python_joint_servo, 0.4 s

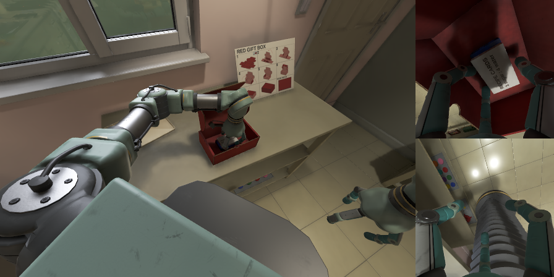R joints 112 61 -124 135 -118 86 44, 349 -281 129, 0 0 -100, -100 -5 0, 85, tips 0 -51 147, 44 25 146, -43 25 146. L joints 70 29 -81 95 -143 110 82, 506 132 39, 0 0 -100, 60 80 0, 66, tips 0 68 147, 26 -11 146, -25 -12 146. Torso joints 367. Base. Head 27 52. Camera 93 34 595, 55 29 -79, 46 -89 0
right.servo_j([1.956, 1.058, -2.158, 2.359, -2.054, 1.498, 0.773])
right.gripper.move(0.085)
right.move_thumb(0.000, -0.051, 0.147)
right.move_index(0.044, 0.025, 0.146)
right.move_middle(-0.043, 0.025, 0.146)
left.servo_j([1.228, 0.513, -1.416, 1.662, -2.497, 1.921, 1.435])
left.gripper.move(0.066)
left.move_thumb(0.000, 0.068, 0.147)
left.move_index(0.026, -0.011, 0.146)
left.move_middle(-0.025, -0.012, 0.146)
torso.move(0.367)
base.move(0.000, 0.000, 0.000)
head.move(0.479, 0.901)

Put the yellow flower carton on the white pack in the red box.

right.move_middle(-0.044, 0.026, 0.147)
left.servo_j([1.254, 0.515, -1.414, 1.682, -2.486, 1.947, 1.438])
left.gripper.move(0.064)
left.move_thumb(0.000, 0.066, 0.147)
left.move_middle(-0.025, -0.011, 0.146)
